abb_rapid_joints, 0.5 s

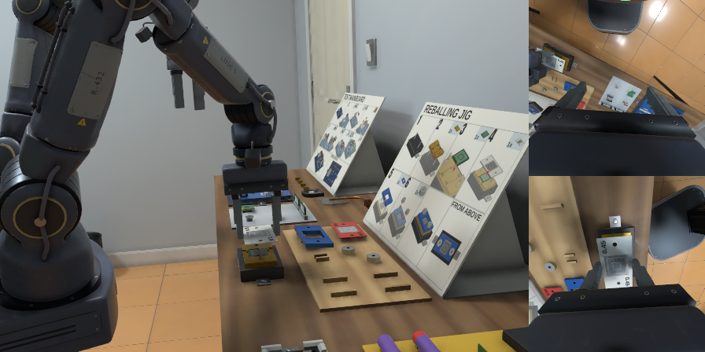R joints 8 21 15 112 -32 54 -41, 409 -217 73, 0 0 -100, -92 38 0, 55. L joints -40 20 -4 82 -15 91 38, 396 48 294, 0 0 -100, 0 100 0, 110. Torso joints 440. Camera -1 -1025 349, 46 87 -19, 88 -48 -6
T_ROB_R: MoveAbsJ [8.5,21.0,14.8,112.3,-32.3,53.8,-41.3], vmax, fine, tool0;
T_ROB_R: g_MoveTo 54.7;
T_ROB_L: MoveAbsJ [-40.1,20.1,-3.6,81.5,-14.8,90.7,38.0], vmax, fine, tool0;
T_ROB_L: g_MoveTo 110.0;
Set_torso [439.5];

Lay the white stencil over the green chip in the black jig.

T_ROB_R: MoveAbsJ [8.4,21.7,14.5,112.8,-32.5,52.9,-40.4], vmax, fine, tool0;
T_ROB_R: g_MoveTo 45.0;
